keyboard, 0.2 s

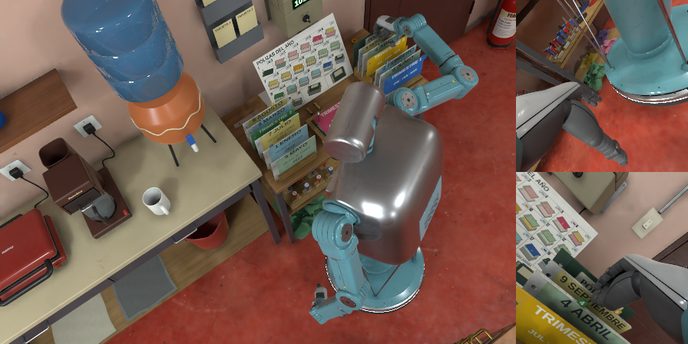R 282 1387 1374, -17 95 26, -52 -31 80, 7, tips 15 36 125, 21 58 125, 4 58 125. L -44 1921 384, 1 99 -14, 7 -14 -99, 96, tips 15 12 123, 21 -106 124, 4 -106 125. Base. Camera 2327, -15 87 48, 99 17 0

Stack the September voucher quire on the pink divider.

R> f8 x1
